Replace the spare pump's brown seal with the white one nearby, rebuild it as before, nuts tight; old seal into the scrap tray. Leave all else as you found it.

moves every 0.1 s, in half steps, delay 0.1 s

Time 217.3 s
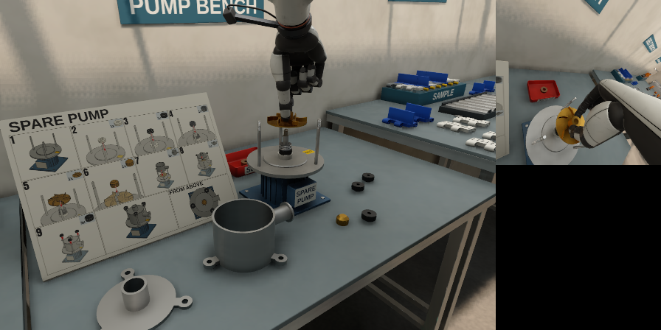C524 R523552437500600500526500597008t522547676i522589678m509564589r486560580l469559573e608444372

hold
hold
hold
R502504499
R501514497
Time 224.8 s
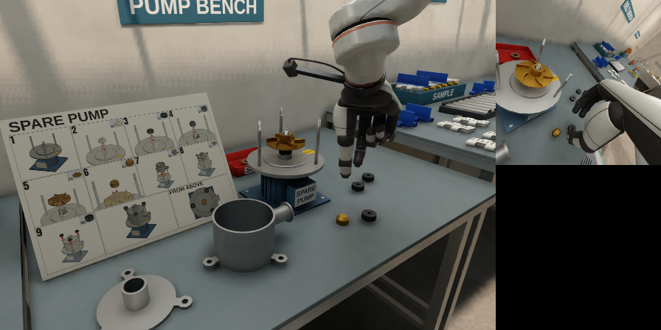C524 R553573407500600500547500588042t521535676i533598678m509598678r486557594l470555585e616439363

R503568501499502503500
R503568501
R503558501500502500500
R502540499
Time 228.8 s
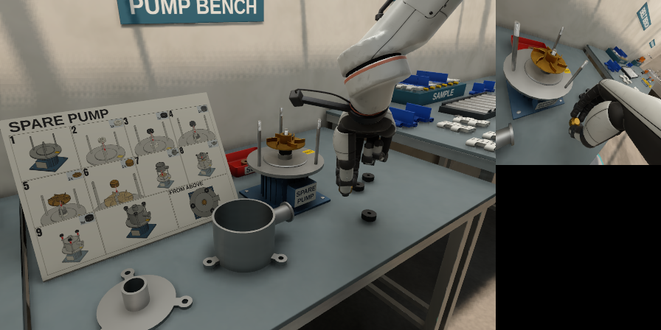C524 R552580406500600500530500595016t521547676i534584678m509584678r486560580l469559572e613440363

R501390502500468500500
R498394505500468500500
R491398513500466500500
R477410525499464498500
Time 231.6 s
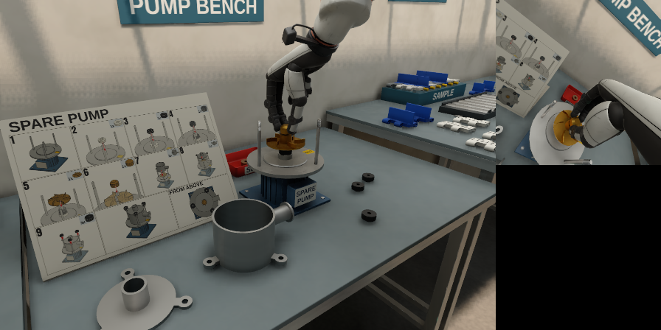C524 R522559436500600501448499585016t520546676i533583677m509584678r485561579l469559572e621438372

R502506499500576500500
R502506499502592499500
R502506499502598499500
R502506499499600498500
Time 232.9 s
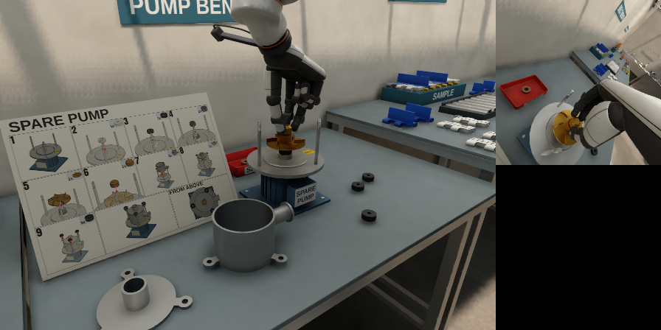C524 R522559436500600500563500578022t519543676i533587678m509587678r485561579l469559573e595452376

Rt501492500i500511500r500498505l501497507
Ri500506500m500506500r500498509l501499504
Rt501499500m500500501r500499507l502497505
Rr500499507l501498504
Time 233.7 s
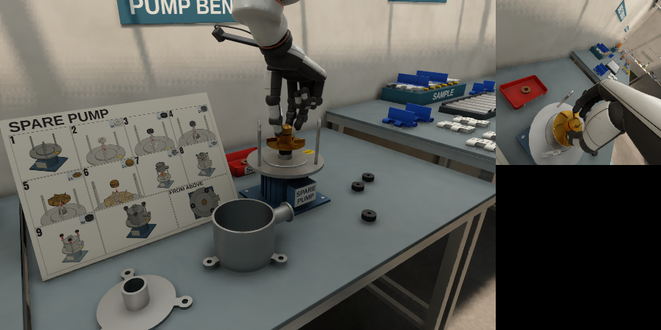C524 R523559438500600500562500578043t521534676i534599678m509599678r486558593l470554583e595452377

R502502539l500501502
R512500541t502506499
R528500533t501510499
R541500515t498511499
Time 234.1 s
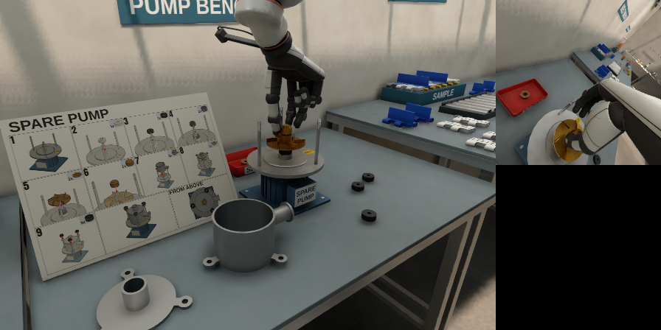C524 R524560445500600500562500578051t523527677i534599678m509599678r486558593l470555585e595454380

R545500495t495511499
R536498473t492506499
R521500461t491500499
R497500459t493495500
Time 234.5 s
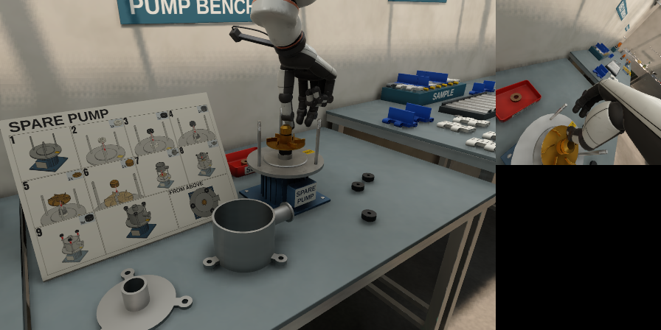C524 R531560446499600500563500578035t524543676i534599678m509599678r486558593l469555585e600450379

R479502466499500498500t495492501
R464502482t499489502
R461500502t503488503
R467498523t509489503
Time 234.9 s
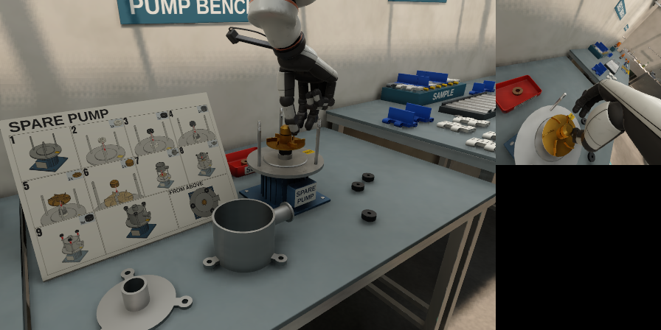C524 R529560439500600500563500578036t512541674i534599678m509599678r486558593l469555585e598451377

R481498538t513495502
R505500542t513503500
R526500534t509509499
R541498515t504511499
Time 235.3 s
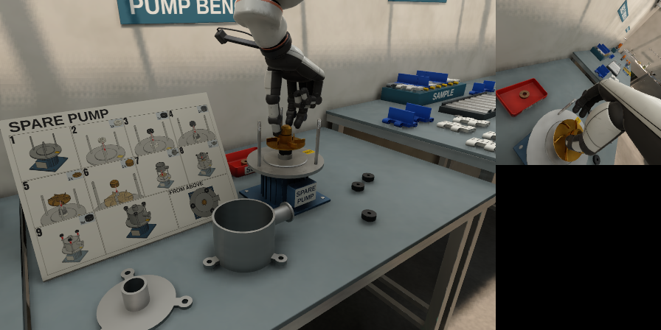C524 R524561445500600500563500578054t522523678i534599678m509599678r486558593l469555585e594454380

R544498494t499511499
R534498474t494508499
R521500461t491504499
R498502456t488497500
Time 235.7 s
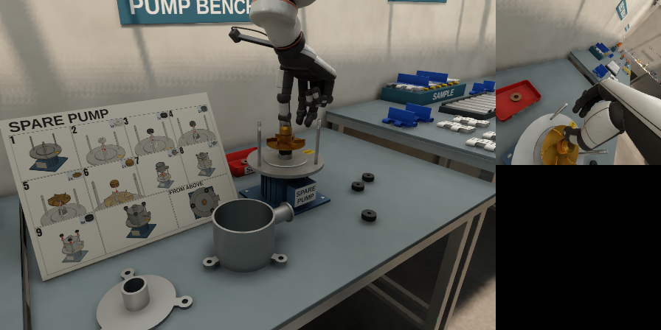C524 R531560446499600500563500577037t532541676i534599678m509599678r486558593l469555585e599450379

R478502464t489491501
R463502480t493485503
R459502498t499480504
R463502521t506479505
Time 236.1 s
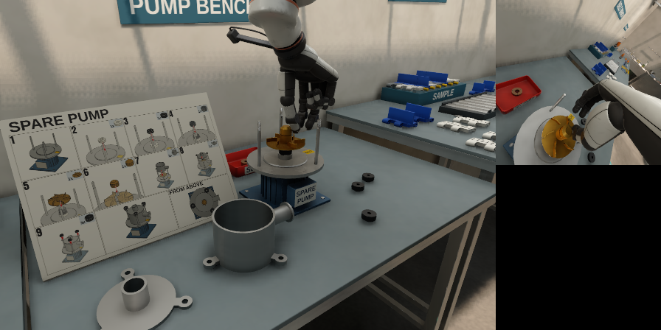C524 R529560440500600500563500578029t513548673i534599678m509599678r486558593l469555585e598451377

R478500536t512485503
R503500541t514497502
R526498534t511505500
R540500518t507510500
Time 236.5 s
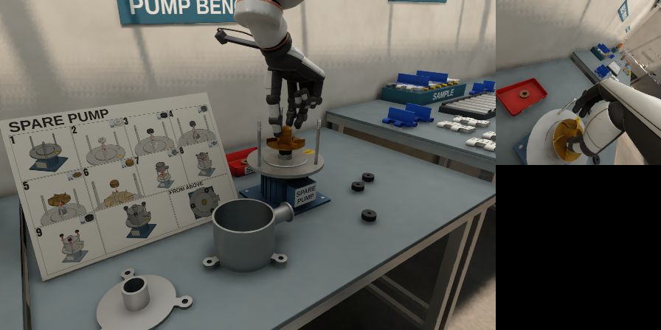C524 R524561445500600500563500578058t519520678i534599678m509599678r486558593l469555585e594454380

R545500495t501515499
R537500475t495516499
R525500461t488514498
R507500456t482514498
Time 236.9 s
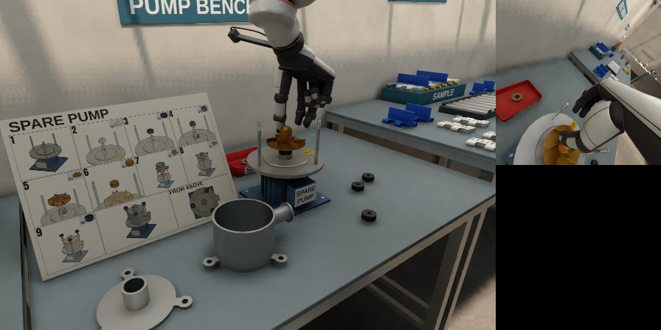C524 R530561446499600500564500577051t541526678i534599678m509599678r486558593l469555585e599450379

R490502458t474509499
R477500471t470502500
R471500479t467494501
R474500471t467487502
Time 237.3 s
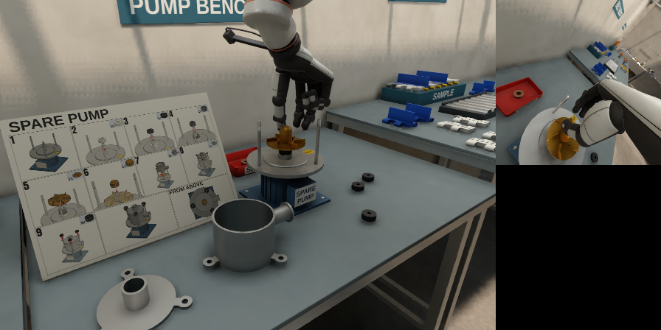C524 R527561442500600501565499576028t541550673i534599678m509599678r486558593l469555585e597452378

R482500464t471481502
R496502473t471486499
Rt499495500
Rt511500501
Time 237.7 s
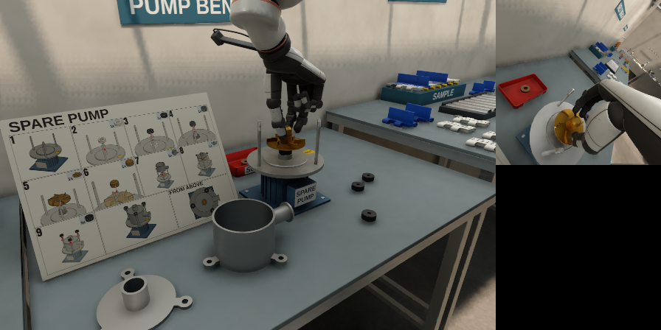C524 R522561436500600500563500577044t508534675i534599678m509599678r486558593l469555585e594453376

Rt515502502
Rt510502501
R502498499500498500500m500499500
R503498501500470500500t502505500i500496500m500495500
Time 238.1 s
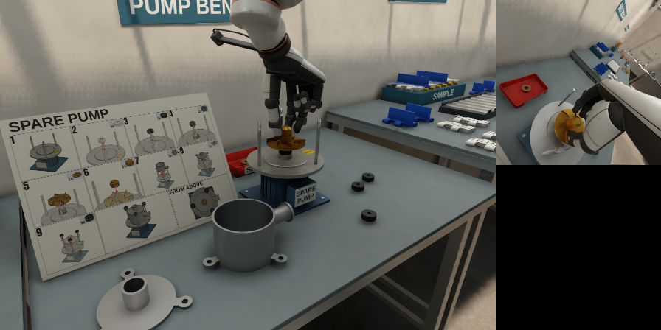C524 R522561436500600500563500578044t519534676i534599678m509599678r486558593l469555585e594453377

R504498500500430500500
R506496499498408501500i500496500
R504496498499402503500t500503500i500499500l501500499
R504498498499402503500t500499500l501500500
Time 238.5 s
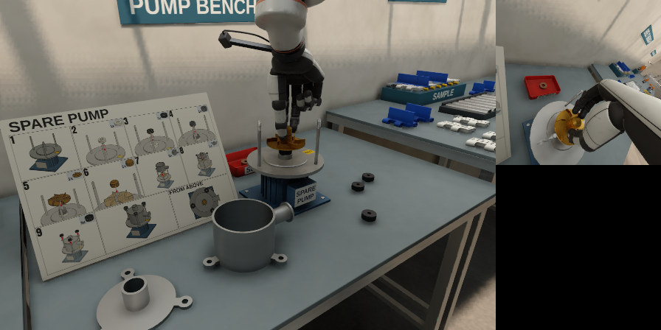C524 R522561437501600500525500597035t522538676i534595678m509594678r486558593l469555585e604446374

R504498498499404503500t500504499i500498499m500498499
R504498498499420503500t501514497i499493499m500493498r500500497l500501497
R504496498501444502500t500503500i500499500m500498500r500499500l500500499
R504498498499460503500t501509498i500496499m500496499r500500497l500500498
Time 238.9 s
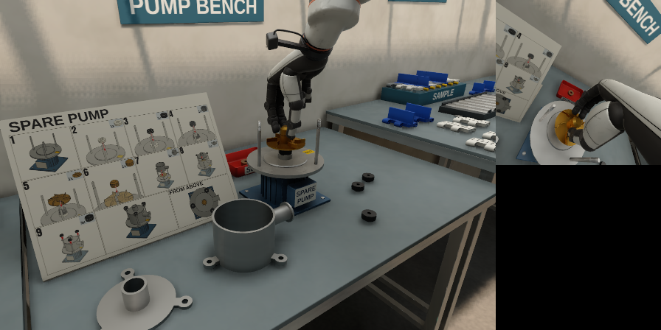C524 R522561436501600500458501591028t522543675i533592677m509592677r486558593l470556584e618439372

R503498501499464503500t499493502i501503501m500504502r500500502l500500502
R504498500499464503500m500504501l500500502
R503498501499466503500t498491502
R503498501498470501500t499497500
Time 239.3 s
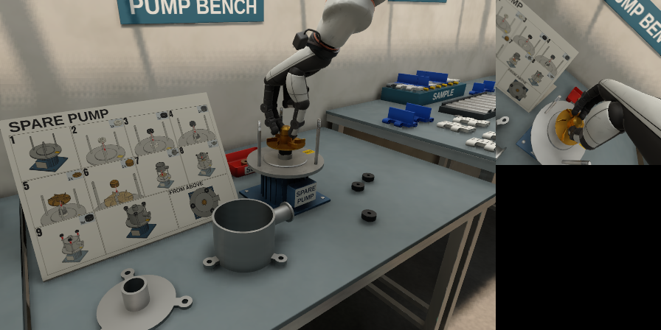C524 R522561436501600500434500575030t522541677i534592678m509592678r486557593l469556584e622438373

R503498501498474501500
R502498499498478501500t500502499
R502498499499478503500
R502498499499478503500
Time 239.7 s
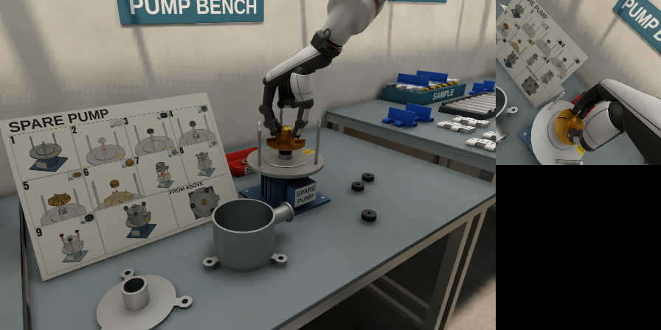C524 R522561436501600500420501560034t521538677i534593678m509594678r486557594l469556585e623438374

R504498500500478500500
R502498499500478500500
R502498499498476501500
R502498499498474501500
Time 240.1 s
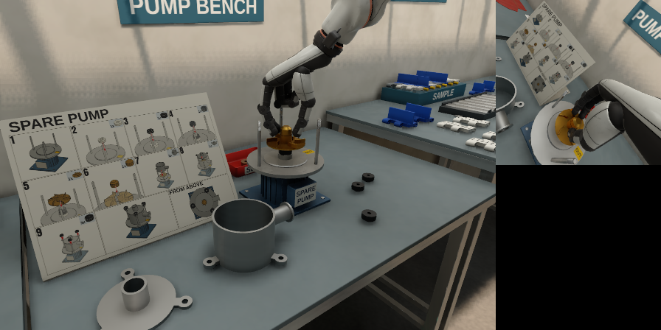C524 R522561436500600500411500546033t521540676i534593678m509594678r486557594l469556585e623438376

R502498499498468501500
R502498499498464501500
R502498499499462503500
R502496499499462503500
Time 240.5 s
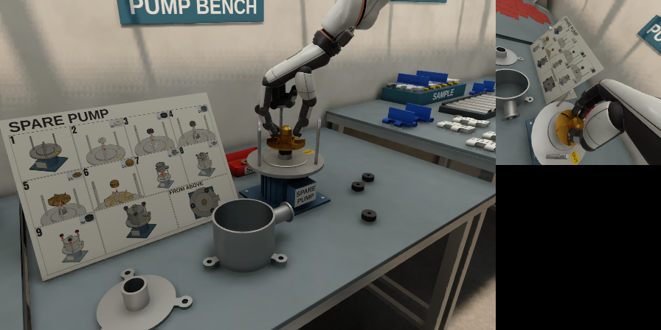C524 R522561436501600500403501524033t521540676i534593678m509594678r486557594l469556585e622439379

R502498499498456501500
R503498501500440500500
R503500501500426500500
R504500503497446499500
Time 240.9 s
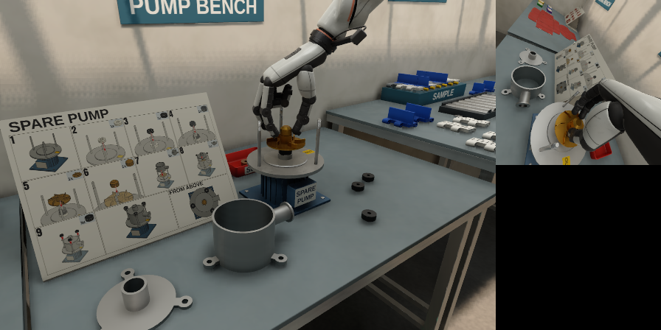C524 R522561436500600501401500489033t521540676i534593678m509594678r486557594l469556585e619442385

hold
hold
Rt500501500i500498500m500498500
R502498499500500500500t500507500i500492500m500492500
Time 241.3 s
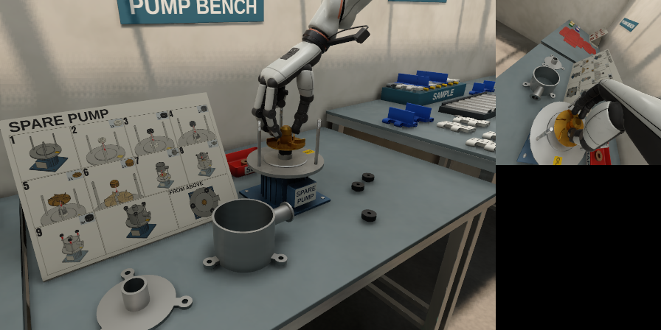C524 R522561437500600500406500466033t521539676i534593678m509594678r486557594l469556585e615445390

Rt500511500i500488500m500488500
Rt500511500i500493500m500489500
Rt500497500i500494500m500494500
Rt501510497i499496498m500496497r500500499l501500499
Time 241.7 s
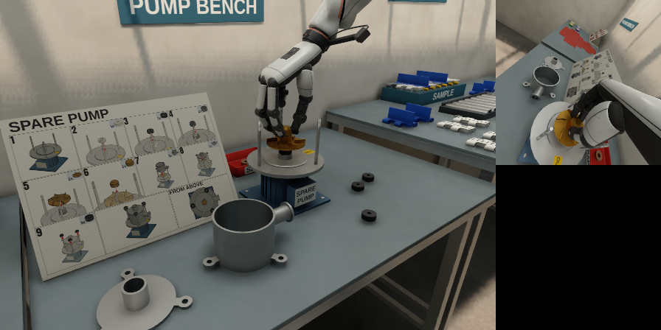C524 R522561437500600500406500466019t521544677i534583678m509585679r486557594l469556585e616445390

Rt502522492i498491496m499491494r500500496l501501496
R504500498t504534488i497488495m499487493
Rr500500496l501501496
Rt503531489r500500496l501501496
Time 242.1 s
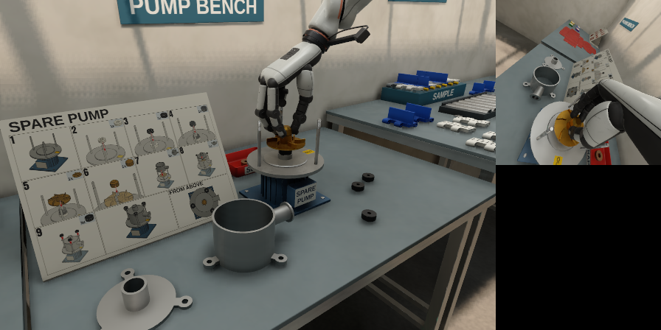C524 R522561437500600500406500466016t521545676i534581677m508583677r486557591l470556582e615445390

Ri498487495r500500496
Rr500501496l500501497
Rr500501496l500501497
R501498497500504500500
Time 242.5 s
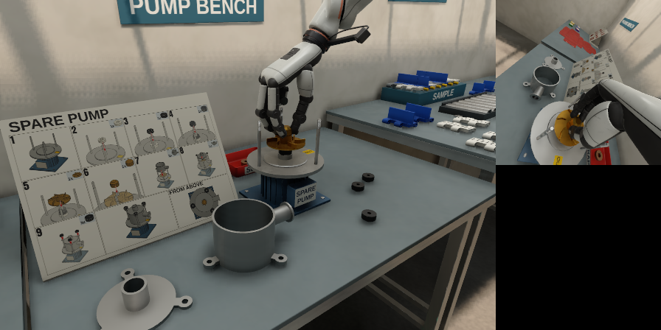C524 R522561437500600500406500466016t521545676i534581677m508583677r486558586l470557578e615445390

R501498497500530500500i497488496r499501496l500501497
R501498497500560500500
R501498497501572502500r499501497l500501497
R501498497503556501500
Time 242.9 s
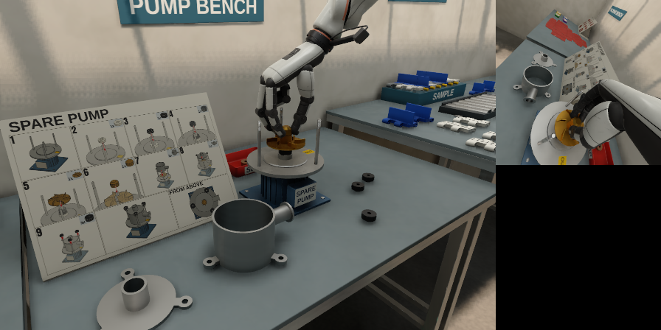C524 R522561437500600499401500488016t521545676i534581677m508584677r486559582l469559574e618443386

R501498497503540501500r500502498
R501498497502532499500
R501498497502530499500
R503498496502530499500
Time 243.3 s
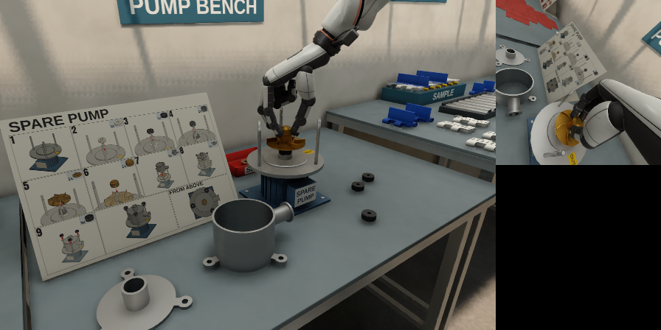C524 R522561437500600499402500522016t521545676i534581678m508584678r486560579l469559572e622440380

R503498496502530499500
R504498498502530499500
R504498498502528499500
R504500498502524499500
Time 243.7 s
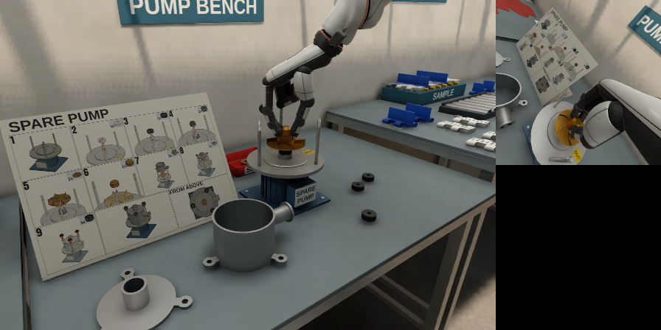C524 R522561437500600500410500543016t520546676i534582678m508584678r486560579l469559572e623438376

R504498498500524500500
R504498498500524500500
R504498498502522499500
R502498499501522497500
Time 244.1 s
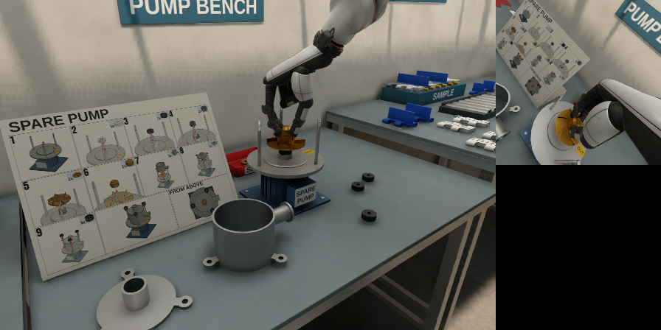C524 R522561437499600499419500559016t521546676i534582678m508584678r486560579l469559572e623438374

R502498499501524497500t504529490i497487495m499485493
R504498498502524499500
R504498498502524499500
R503498501500518500500
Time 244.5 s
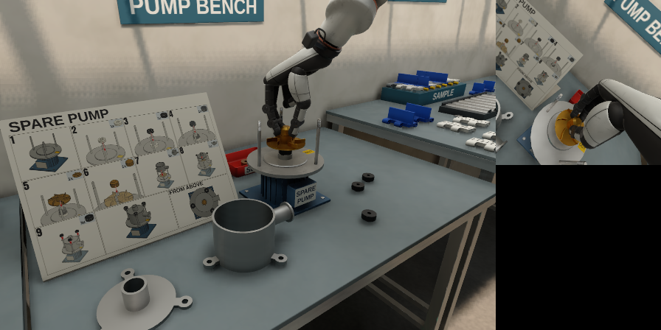C524 R522561436500600500430500571016t521546676i534582678m508584678r486560579l469559572e623438373

hold
Rt503525491i498488495m500487494r500501499
Rt502520494i498490497m501490496
hold
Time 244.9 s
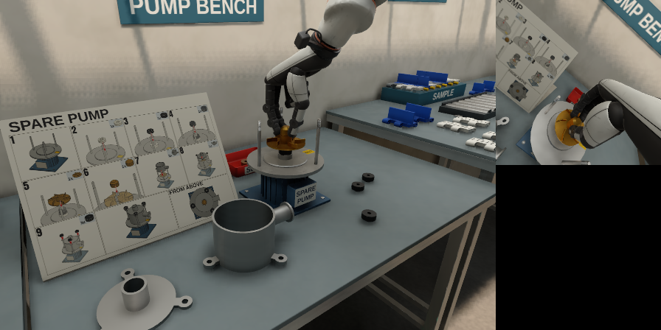C524 R522561436500600500436500577016t521546676i534582677m508584678r486561579l469559572e622438373

R504498498500514500500
R504498498500538500500
R502498499502552499500t501522493i498489496m499489495r499500500
R502498499502556499500t502526491i497487495m499487493
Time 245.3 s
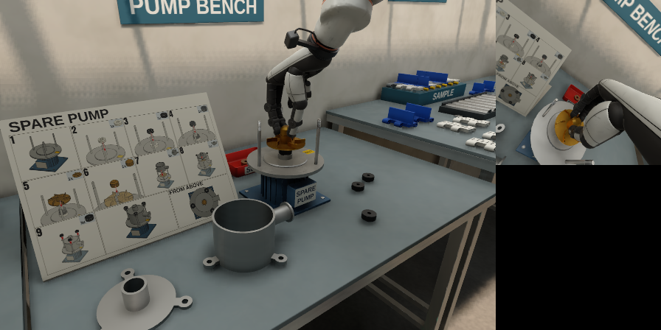C524 R522561436499600499451500587017t521546676i534583678m509585678r486561579l469559572e621438372

R502496499502568499500t502529490i497486495m499485493
R503496501501584497500
R502496499501574497500
R502496499501540497500
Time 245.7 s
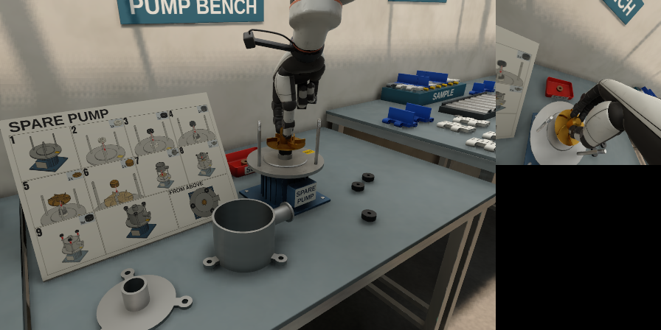C524 R522561436499600500502500600016t521546676i534582678m509584678r485561579l469559572e611442372

R504496498
Rt503527491i498487495m499486494
Rt502521493i498490496m499488495
R503496501498518501500t503526491i497487495m499486493
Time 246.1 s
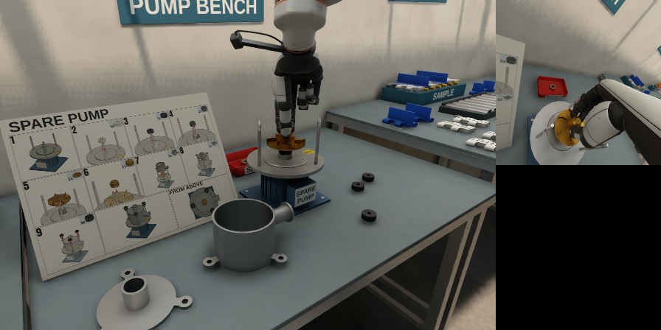C524 R522561436500600500512500599016t521546676i534582678m509585678r485561579l469559572e607444373

R503496501500558500500t503529490i497486495m499485493
R502496499500588500500
R502494499500600500500
R502494499500594500500
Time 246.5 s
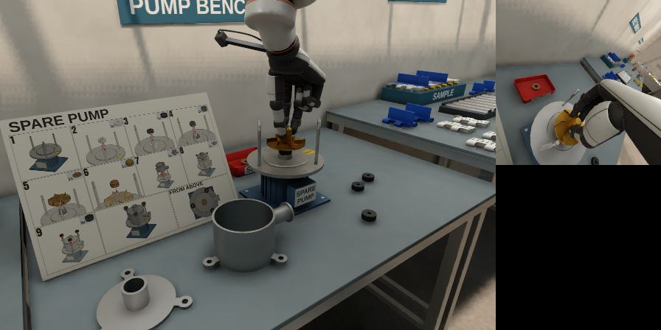C524 R522561436499600500556500583016t521546676i534583678m509585678r485561579l469559572e598450375

R502496499499558498500
hold
R502494499498502501500
hold
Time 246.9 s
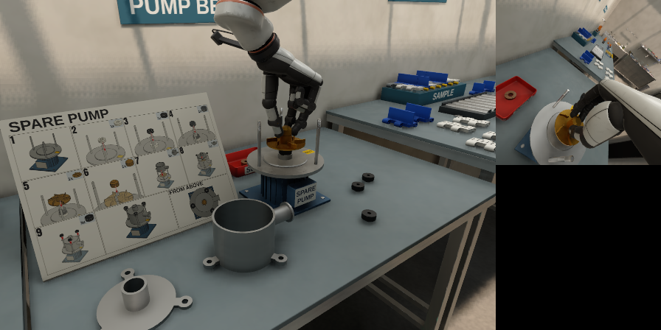C524 R522561437500600500581499558016t521546676i535583678m509585678r485561579l469559572e589459380

hold
Rt502520494i497490496m499489495
Rt500506499i499497499m500497499
Rt500499500i500501500m500501500l500500501
Rt500499500i500501500m500501500l500500501
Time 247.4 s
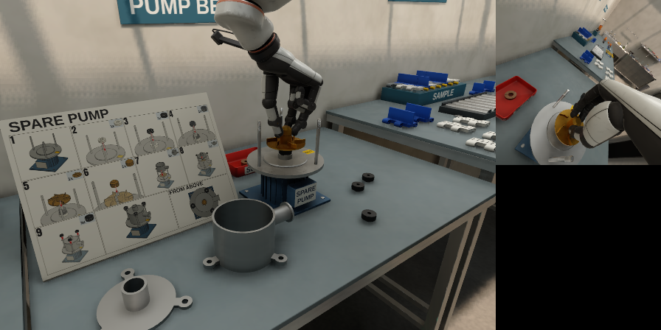C524 R522561437500600500581500558017t521546676i534583678m509585678r485561579l469559572e589459380

Rt500498500i500501500m500502500l501500500
Rt500498499i500501499m500502499l501500500
Rt500494499i500508499m500506499r500499502l501499502
Rt500493500i500511499m500509499r501496505l501498505
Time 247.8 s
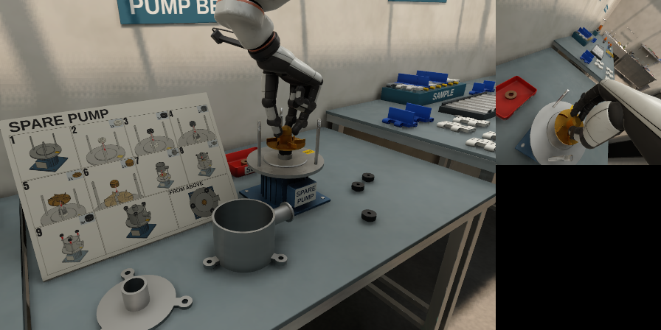C524 R522561436500600500581500559022t521544676i535586678m509588678r485561579l469559572e589459380

Rt500495501i499510500m500506500r500497509l502496506
Ri499504501r500499506l501498507
R503500501500492500500t500497500i499503500m500503500r500500504
R503500501500468500500t500497500i500502500r500500503l500500504
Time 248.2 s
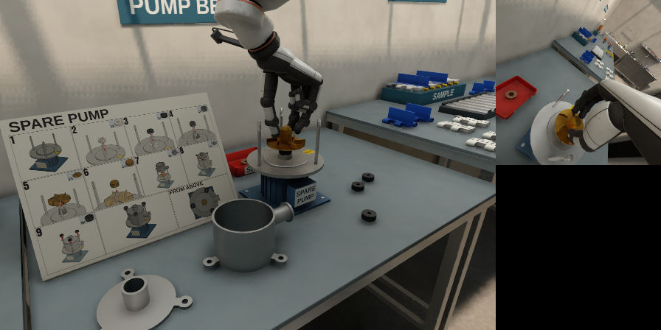C524 R522561436500600500581500559038t521537677i534597678m509596678r486557587l470556579e589459380

R505498502500450500500r500500503
R515494513500464500500r500500503l501500503
R521494525r500500503l501500502
R509498536501498502500r500500503
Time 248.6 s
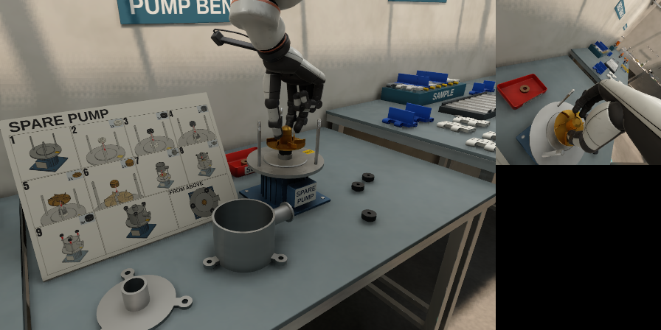C524 R523561437500600500563500577042t521535677i534599678m509598678r486558591l469556583e594453377

R500498540
R510498542t502506499
R527498536t502509499
R542500517t499511498
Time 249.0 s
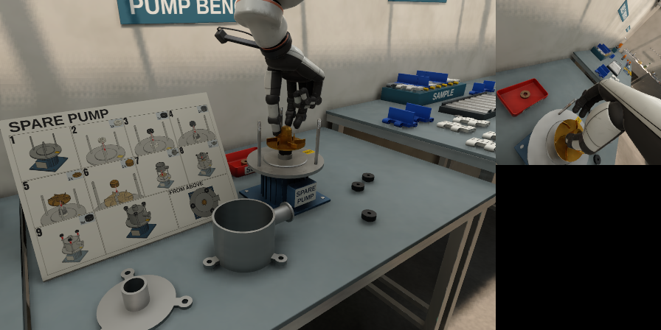C524 R523561445500600500562500578050t523527678i534599678m509598678r486557594l470556584e595454380

R546500497t496511498
R539500476t492508498
R525500461t489504499
R501500457t492497500
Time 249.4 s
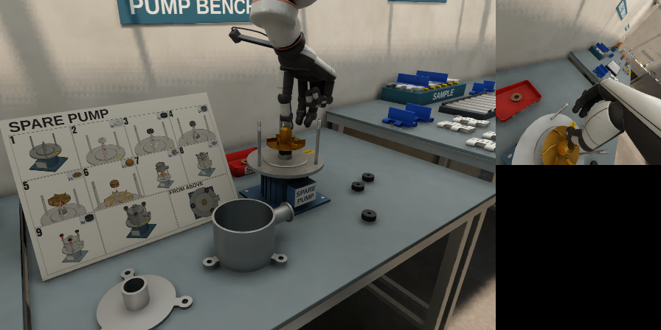C524 R531561446499600500563500578035t525542675i534599678m509598678r486558594l470556584e600450379

R479500463t496494501
R463500480t499492502
R456500493t504495502i500498500m500497500
R460498491t508497502i500496500m500496500
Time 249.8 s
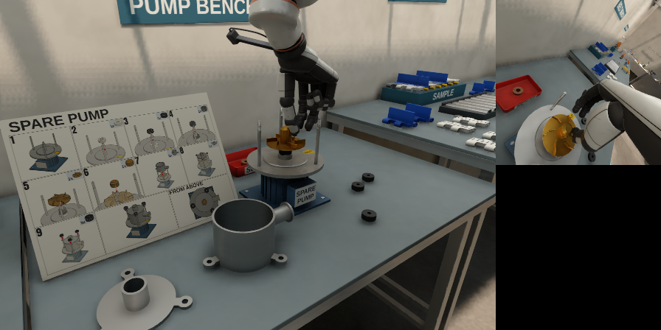C524 R529561439500600500563500578035t513542674i534599678m509598678r486558594l470556584e598450377

R470496484t511498502m500496500
R487498488t506502500i500501500m500501500
Rt502510498i499497499m500497499r500500498l500500498
Rt502520495i499492498m500492497r500500496l500500496
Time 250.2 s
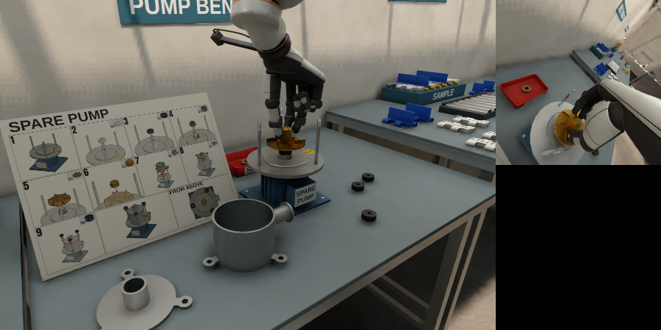C524 R522561436500600500563500578036t521537677i534595678m509595678r486558594l470556584e594453377

Rt500502500i500499500m500499500r500499500l501500500
R502498499500490500500t501508498i500496499m500496499r500500499l501500499
R504498503500456500500t499492502i501503501m500504502r500500503l500500503
R505498502498420501500t499492502i500501501l500500502
